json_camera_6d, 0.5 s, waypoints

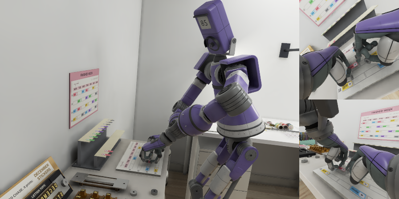R 8 269 1066, -37 80 -46, -82 -52 -25, 0, tips 21 44 80, 18 47 124, 6 43 74, -10 40 66. L -5 299 1021, -14 98 17, 98 16 -10, 0, tips 17 -34 106, 19 -56 107, 6 -44 69, -10 -41 61. Base. Camera 519, 8 -98 -21
{"right": {"position": [0.008, 0.269, 1.066], "rotation": [0.439, -0.290, -0.851, -0.819, -0.519, -0.245], "gripper": 0.000, "thumb": [0.021, 0.044, 0.080], "index": [0.018, 0.047, 0.124], "middle": [0.006, 0.043, 0.074], "ring": [-0.010, 0.040, 0.066]}, "left": {"position": [-0.005, 0.299, 1.021], "rotation": [0.126, -0.153, 0.980, 0.982, 0.157, -0.102], "gripper": 0.000, "thumb": [0.017, -0.034, 0.106], "index": [0.019, -0.056, 0.107], "middle": [0.006, -0.044, 0.069], "ring": [-0.010, -0.041, 0.061]}, "base": [0.000, 0.000, 0.000]}

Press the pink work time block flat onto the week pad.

{"right": {"position": [0.005, 0.284, 1.049], "rotation": [0.439, -0.290, -0.851, -0.819, -0.519, -0.245], "gripper": 0.000, "thumb": [0.021, 0.044, 0.080], "index": [0.018, 0.048, 0.125], "middle": [0.006, 0.043, 0.074], "ring": [-0.010, 0.040, 0.066]}, "left": {"position": [-0.008, 0.307, 1.024], "rotation": [0.147, -0.152, 0.977, 0.979, 0.160, -0.122], "gripper": 0.000, "thumb": [0.017, -0.036, 0.105], "index": [0.019, -0.055, 0.107], "middle": [0.006, -0.044, 0.069], "ring": [-0.010, -0.041, 0.062]}, "base": [0.000, 0.000, 0.000]}
